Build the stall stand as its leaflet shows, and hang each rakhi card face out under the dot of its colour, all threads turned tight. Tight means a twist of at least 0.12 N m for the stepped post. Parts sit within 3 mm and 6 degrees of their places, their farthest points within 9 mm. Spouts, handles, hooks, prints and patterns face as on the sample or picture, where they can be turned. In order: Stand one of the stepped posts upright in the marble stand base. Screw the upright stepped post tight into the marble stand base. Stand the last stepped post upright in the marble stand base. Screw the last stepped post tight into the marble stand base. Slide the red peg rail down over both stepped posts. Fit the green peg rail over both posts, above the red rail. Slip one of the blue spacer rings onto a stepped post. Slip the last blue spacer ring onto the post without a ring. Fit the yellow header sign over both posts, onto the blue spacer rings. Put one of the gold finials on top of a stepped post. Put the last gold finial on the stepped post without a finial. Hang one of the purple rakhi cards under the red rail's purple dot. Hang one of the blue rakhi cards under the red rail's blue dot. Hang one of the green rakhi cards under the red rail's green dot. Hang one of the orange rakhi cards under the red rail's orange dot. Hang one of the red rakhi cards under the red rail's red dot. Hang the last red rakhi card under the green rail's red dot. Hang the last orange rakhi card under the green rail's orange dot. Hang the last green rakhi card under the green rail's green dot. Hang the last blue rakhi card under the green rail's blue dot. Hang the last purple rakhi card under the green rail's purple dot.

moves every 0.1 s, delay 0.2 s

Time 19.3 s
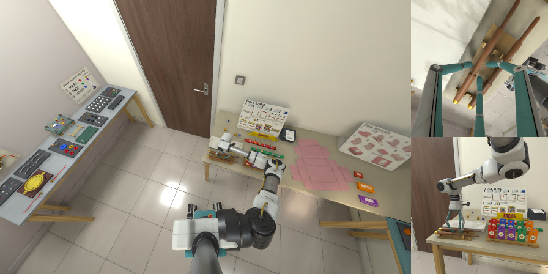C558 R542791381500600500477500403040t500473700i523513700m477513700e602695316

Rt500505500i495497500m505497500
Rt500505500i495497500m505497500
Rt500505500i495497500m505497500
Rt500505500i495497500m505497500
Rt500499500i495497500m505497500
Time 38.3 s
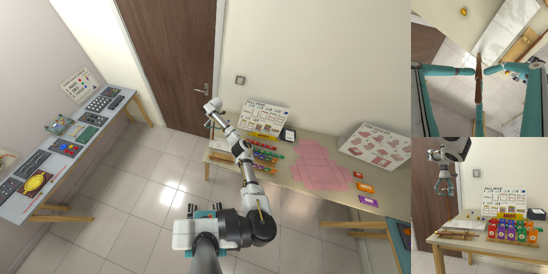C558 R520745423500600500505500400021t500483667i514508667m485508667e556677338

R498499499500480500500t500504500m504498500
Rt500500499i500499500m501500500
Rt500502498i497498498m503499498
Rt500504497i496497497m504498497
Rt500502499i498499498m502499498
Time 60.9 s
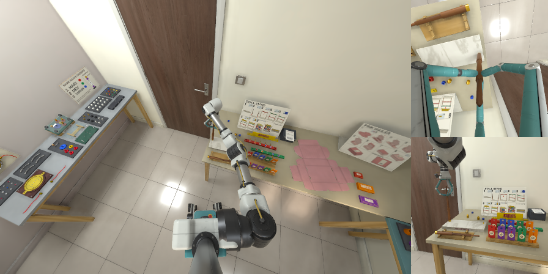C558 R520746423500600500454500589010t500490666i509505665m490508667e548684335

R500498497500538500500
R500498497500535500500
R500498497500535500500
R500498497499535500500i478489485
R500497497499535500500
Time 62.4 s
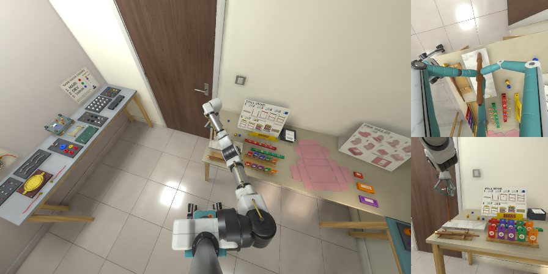C558 R520746423500600500588500548011t500490666i513502665m494511666e541686334

R500498497500512501500
R500497497500512501500t500518489i471498484m516475482
R500497497500512500500
R499498497500499500500
Ri471499484m516474481
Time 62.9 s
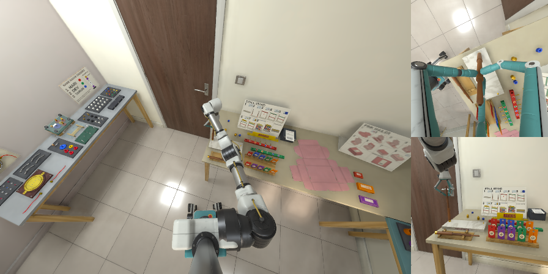C558 R520746423500600500595500531011t500490666i513502666m494511667e540687334

hold
Ri470500484m515473481
hold
Rt500517490i477498489m514479486
R500498497t500507501i481501496m509481494
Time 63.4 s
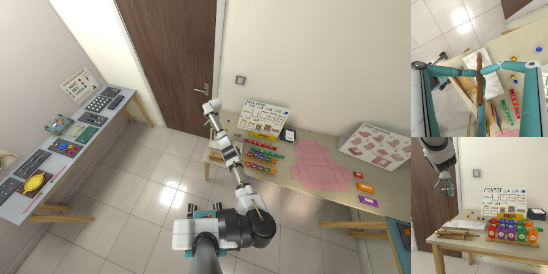C558 R520746423500600500594500533011t500490666i512502666m493511667e540687334

Rt500480525i501514523m488492521
Rt500441535i545531536m452523535
Rt500421526i571541528m427539528
Ri563530510m440539511
hold
Rt500490499i510505498m490506498
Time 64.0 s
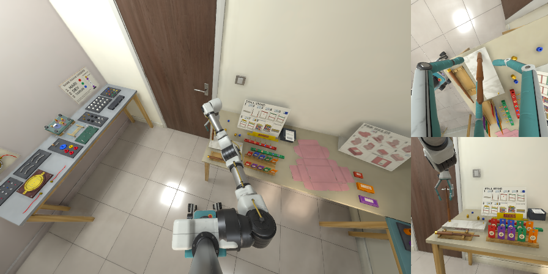C558 R520746423500600500594500533110t500434701i551531702m450529702e540687334

hold
R499498499t500502500i498499500m501499500
R499491498t500511500i492495500m508496500
R499481498t500511500i490494500m510494500
R499470498t500510499i491495499m509495499
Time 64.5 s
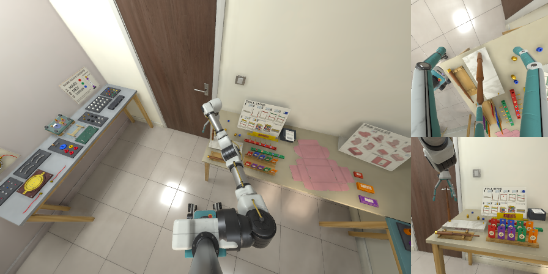C558 R520746424500600500594500533175t500405700i583548700m417548700e540686334

R500462498t500511499i490495499m509495499
R506465496500498500500t500511500i490495500m509495500
R514473492500495500500t500512500i489494500m510494500
R527490485500490500500t500513500i489493500m511494500
R537505478500485500500t500512500i490494500m510494500
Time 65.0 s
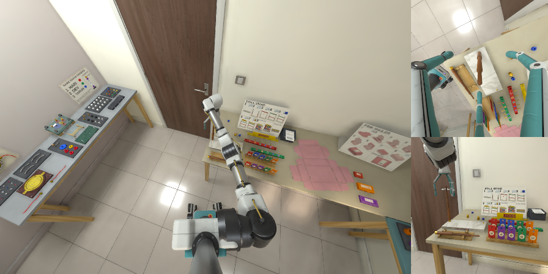C558 R520735423500600501594500534140t500424699i566538699m433539699e541683335

R544519470500481500500t500512500i489494500m510494500e550543484
R544528464500478500500t500512500i489494500m510494500e563544478
R539536457499476499500t500512500i489494500m510494500e567542472
R533540453499475499500t500512500i489494500m510494500e566538468
R524543450499475500500t500512500i490494500m510494500e566530465
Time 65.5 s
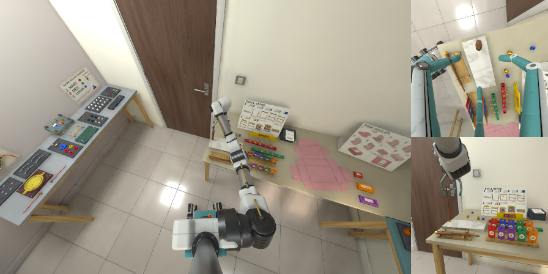C558 R535737415500600501585500552102t500444699i549529699m449530699e557697331

R516544449499475500500t500512500i490494500m510494500e568520465
R508546448499475500500t500512500i490494500m510494500e567508466
R501547447499475500500t500512500i490494500m510494500e563499469
R495548447499475501500t500510500i490494500m510494500e553497472
R490548448498475501500t500505500i496497500m510494500e538503473
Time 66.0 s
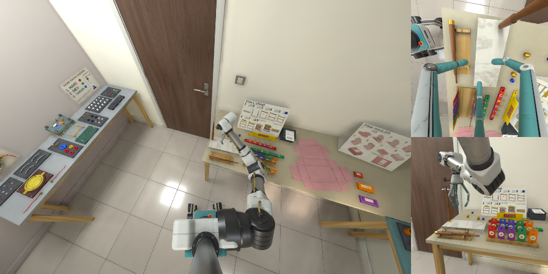C558 R545755396501600501561499579065t500463700i533520699m464521699e585709317

R486545453498477501500t500503500i496498500m504498500
R485540460499480500500t500501500i499500500
R487532471500486500500t500506498i493496498m505497498
R490525481500491500500t500501500i499499500m502499500
R494515490t500504499i495497499m505497499
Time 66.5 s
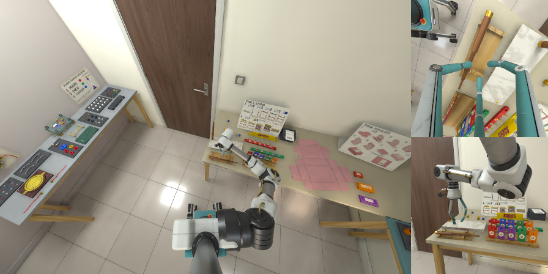C558 R541775376500600500531500595043t500473699i524514699m475514700e599711306

Rt500497501i502501501m499501501
hold
hold
hold
hold
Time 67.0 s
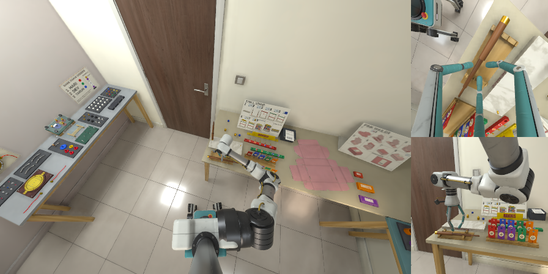C558 R539781371500600500523500597038t500475699i522512699m478513699e600714303

hold
R500499500
hold
R500499501
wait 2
R499499499
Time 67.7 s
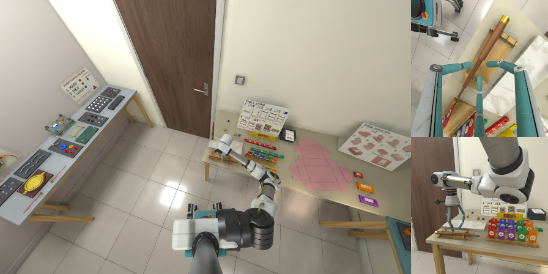C558 R539782372500600500523500597040t500474699i522513699m477513699e600714303

hold
R499500499
R500505499
R501511500
R501516500
R500517500
R499517500
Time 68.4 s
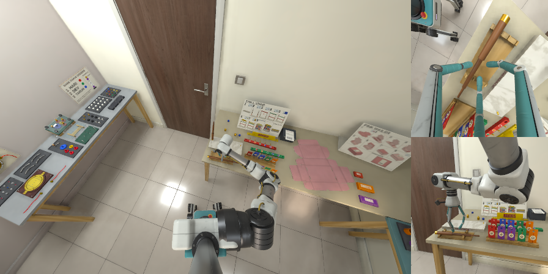C558 R540783372500600500523500597040t500474699i522513699m477513699e600714303

R499515499
R499510499
hold
hold
Rt500502500i499499500m502499500
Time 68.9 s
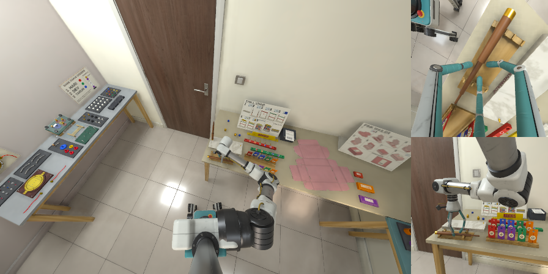C558 R540790372500600500523500597040t500474699i522513699m477513699e598716302

Rt500504500i496498500m504497500
R499499499t500505500
Rt500504500i496498500m504498500
Rt500504500i496498500m504498500
Rt500504500m504498500
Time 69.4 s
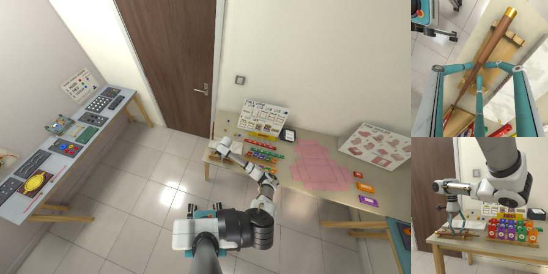C558 R540791372500600500523500597031t500478699i519511699m481511699e598717302

Rt500504500i497498500m504498500
Rt500504500i497498500m504498500
Rt500499500i497498500m504498500
Rt500499500i497498500m504497500
Ri496497500m504497500
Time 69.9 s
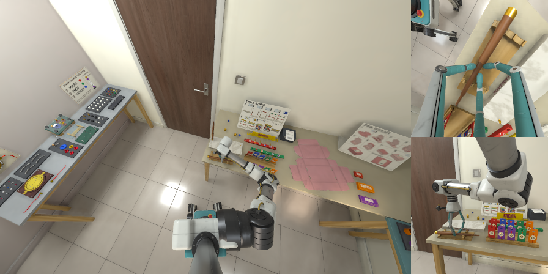C558 R540791372500600500523500597021t500483700i514509699m486509700e598717302

Rm504497500
Ri496498500m504497500
Ri500499500m505496500
Ri501500500m505496500
Rm506496499
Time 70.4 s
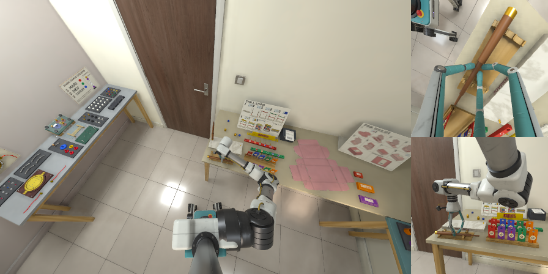C558 R540791372500600500523500597015t500481700i510506699m491506700e598717302

Rt500510497i489493496m511493495
Rt500521493i476486489m522486488
Rt500530488i467481482m530480481
Ri472482484m528479482
Ri473481485m528478482
